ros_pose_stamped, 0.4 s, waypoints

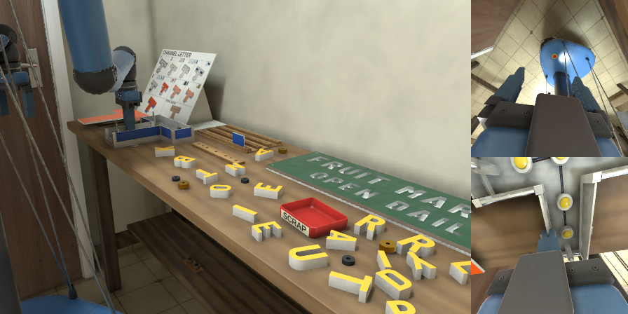R 439 -29 38, 0 0 -100, -49 -87 0, 2. L 229 231 106, 0 0 -100, 10 -100 0, 94. Base. Camera -595 -892 360, 86 40 -32, 41 -91 -1
right_pose: {position: {x: 0.4391, y: -0.0291, z: 0.0376}, orientation: {x: 0.967, y: -0.256, z: -0.001, w: 0.000}}
right_gripper: {position: 0.0016}
left_pose: {position: {x: 0.2292, y: 0.2307, z: 0.1064}, orientation: {x: -0.999, y: -0.048, z: 0.001, w: 0.001}}
left_gripper: {position: 0.0940}
base: {forward: 0.0000, left: 0.0000, turn_left: 0.000}

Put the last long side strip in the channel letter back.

right_pose: {position: {x: 0.4391, y: -0.0290, z: 0.0364}, orientation: {x: 0.967, y: -0.255, z: -0.001, w: 0.000}}
right_gripper: {position: 0.0096}
left_pose: {position: {x: 0.2293, y: 0.2307, z: 0.1063}, orientation: {x: -0.999, y: -0.048, z: 0.001, w: 0.001}}
base: {forward: -0.0001, left: -0.0001, turn_left: 0.000}
